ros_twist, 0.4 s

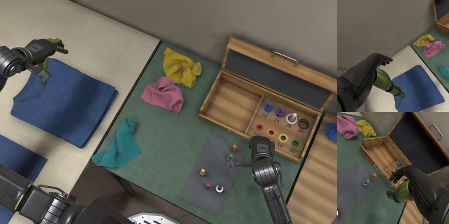R 511 -212 974, 2 0 -100, 95 32 2, 31, tips 14 24 124, 24 70 125, 6 70 125, -10 41 66, -21 39 59. L 420 450 1225, 0 0 -100, -100 -1 0, 96, tips 15 12 123, 21 -106 124, 4 -106 125, -13 -107 122, -28 -104 102. Base. Camera 84 -174 2371, 29 19 -94, 45 -89 -4

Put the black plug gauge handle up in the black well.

right_twist: {linear: {x: -0.179, y: 0.064, z: -0.022}, angular: {x: -0.01, y: 0.00, z: 0.35}}
right_gripper: {position: 0.031}
right_thumb: {thumb_x: 0.000, thumb_y: 0.000, thumb_z: 0.000}
right_index: {index_x: 0.000, index_y: 0.000, index_z: 0.000}
right_middle: {middle_x: 0.000, middle_y: 0.000, middle_z: 0.000}
right_ring: {ring_x: 0.000, ring_y: 0.000, ring_z: 0.000}
right_little: {little_x: 0.000, little_y: 0.000, little_z: 0.000}
left_twist: {linear: {x: 0.000, y: 0.000, z: 0.000}, angular: {x: 0.00, y: 0.00, z: 0.00}}
left_gripper: {position: 0.096}
left_thumb: {thumb_x: 0.000, thumb_y: 0.000, thumb_z: 0.000}
left_index: {index_x: 0.000, index_y: 0.000, index_z: 0.000}
left_middle: {middle_x: 0.000, middle_y: 0.000, middle_z: 0.000}
left_ring: {ring_x: 0.000, ring_y: 0.000, ring_z: 0.000}
left_little: {little_x: 0.000, little_y: 0.000, little_z: 0.000}
cmd_vel: {linear: {x: 0.000, y: 0.000}, angular: {z: 0.000}}
